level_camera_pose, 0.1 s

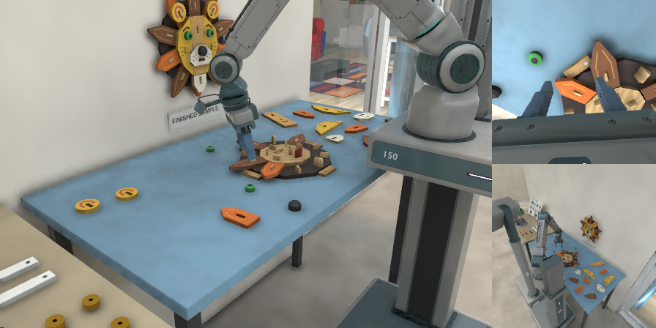R 0 400 1030, 21 97 7, -27 -1 96, 62. Base. Camera 1302, 0 39 92, 100 1 0
R500600507521597507473499596062 B500500500

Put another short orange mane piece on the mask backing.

R498600491515599501502499600062
